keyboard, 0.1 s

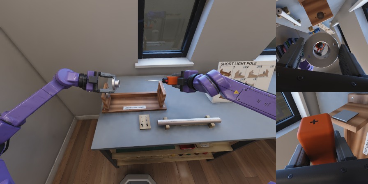R 203 339 428, -26 56 79, 0 82 -58, 46. L -138 348 410, 91 34 24, 0 -58 82, 71. Base. Head 0 45. Camera 605, 0 71 71, 100 0 0

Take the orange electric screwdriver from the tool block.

R> x10 L> x10 B 3 0 0.9
